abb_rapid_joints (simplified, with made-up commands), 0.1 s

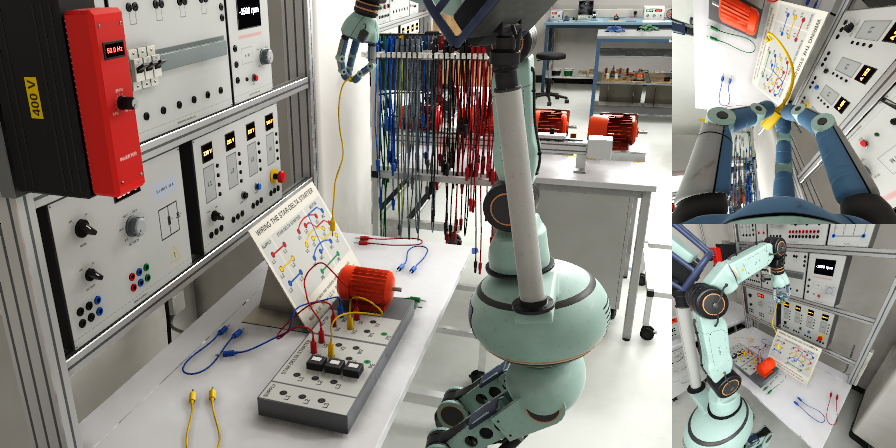R joints 4 -12 72 3 93 6, 374 -9 621, 30 3 -95, 95 -15 29, 5, tips 0 -20 145, 5 1 146, -5 2 147. Torso joints 219. Base. Camera -184 1589 881, 33 -87 -36, -94 -34 -3
MoveAbsJ [3.6,-12.2,72.4,3.1,92.7,5.7], v10, fine, tool0;
g_MoveTo 4.9;
Set_thumb [0.0,-20.4,145.2];
Set_index [5.2,0.9,146.5];
Set_middle [-5.1,2.4,146.8];
Set_torso [219.0];
Set_base [0.0,0.0,0.0];

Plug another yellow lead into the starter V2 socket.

MoveAbsJ [-8.9,-13.9,76.1,1.7,85.3,22.9], v500, fine, tool0;
g_MoveTo 15.6;
Set_thumb [0.0,-4.7,137.5];
Set_index [-18.8,-11.1,128.4];
Set_middle [18.8,-10.7,128.7];
Set_base [-0.1,0.0,0.0];
